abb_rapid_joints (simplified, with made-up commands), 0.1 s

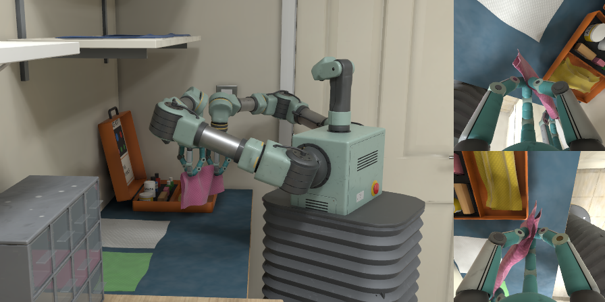R joints 106 18 -91 95 -121 115 37, 508 -53 155, 12 -6 -99, -99 -3 -11, 4, tips 0 -9 146, 7 8 147, -7 7 147. L joints 112 28 -95 99 -109 106 39, 504 99 185, 12 -4 -99, 99 3 12, 4, tips 0 6 145, 7 -9 147, -7 -9 147. Torso joints 313. Base. Camera -656 1505 643, 57 -79 -21, -81 -58 0
T_ROB_R: MoveAbsJ [105.7,18.3,-91.3,95.0,-120.7,115.3,36.6], v10, fine, tool0;
T_ROB_R: g_MoveTo 3.6;
T_ROB_R: Set_thumb [0.0,-8.7,146.5];
T_ROB_R: Set_index [7.0,7.8,146.9];
T_ROB_R: Set_middle [-7.0,7.5,146.6];
T_ROB_L: MoveAbsJ [112.2,27.9,-95.2,99.3,-109.3,106.0,38.7], v10, fine, tool0;
T_ROB_L: g_MoveTo 3.6;
T_ROB_L: Set_thumb [0.0,6.3,145.4];
T_ROB_L: Set_index [7.3,-8.6,147.0];
T_ROB_L: Set_middle [-7.3,-9.2,147.3];
Set_torso [312.5];
Set_base [0.0,0.0,0.0];

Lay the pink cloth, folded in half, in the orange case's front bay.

T_ROB_R: MoveAbsJ [106.2,18.7,-93.6,89.3,-121.3,112.2,27.4], v300, fine, tool0;
T_ROB_R: g_MoveTo 0.0;
T_ROB_R: Set_thumb [0.0,1.1,141.4];
T_ROB_R: Set_index [5.0,2.7,145.8];
T_ROB_R: Set_middle [-5.8,3.0,145.3];
T_ROB_L: MoveAbsJ [111.7,24.8,-95.2,94.6,-111.1,105.1,42.2], v200, fine, tool0;
T_ROB_L: g_MoveTo 0.0;
T_ROB_L: Set_thumb [0.0,-2.7,140.5];
T_ROB_L: Set_index [5.6,-3.6,145.1];
T_ROB_L: Set_middle [-5.1,-3.5,145.0];
Set_base [-0.1,0.0,0.0];
